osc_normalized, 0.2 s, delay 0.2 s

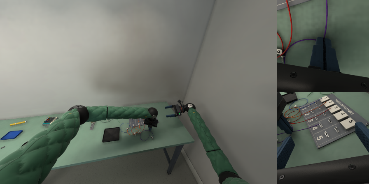R 772 -400 126, 28 90 -34, 95 -30 0, 110. L 681 -214 30, 6 0 -100, -46 -89 -3, 2. Base. Camera 154 -21 758, 84 -14 -52, -16 -99 0

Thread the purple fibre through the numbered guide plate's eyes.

[0.000, 0.000, 0.000, 0.000, 0.000, 0.000, -1.00, 0.000, 0.000, 0.000, 0.000, 0.000, 0.000, 0.92, 0.000, 0.000, 0.000]
